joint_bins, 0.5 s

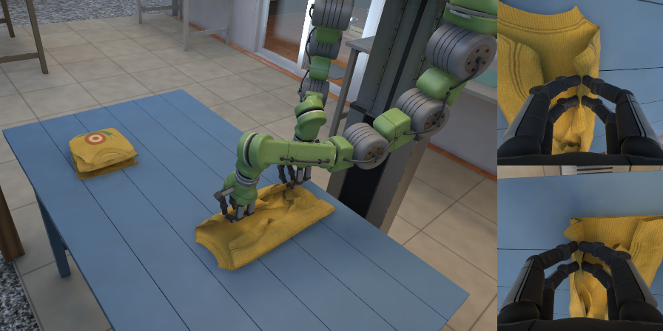R joints -37 -38 50 97 119 144 69, 293 -55 48, 0 -7 -100, 0 100 -7, 0, tips 18 -9 143, 18 5 142, -18 8 143, -18 -8 143. L joints -21 14 33 54 154 118 -107, 546 -41 57, 0 -25 -97, 0 -97 25, 0, tips 18 9 144, 18 -6 143, -18 -8 143, -18 8 144. Torso joints 741. Base. Camera 1064 535 775, -57 -58 -58, -76 64 10

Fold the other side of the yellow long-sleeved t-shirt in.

120 137 120 122 129 124 139 0 128 128 128 128 128 128 128 128 128 128 128 128 138 121 124 134 144 116 124 0 128 128 128 128 128 128 128 128 128 128 128 128 128 128 128 128
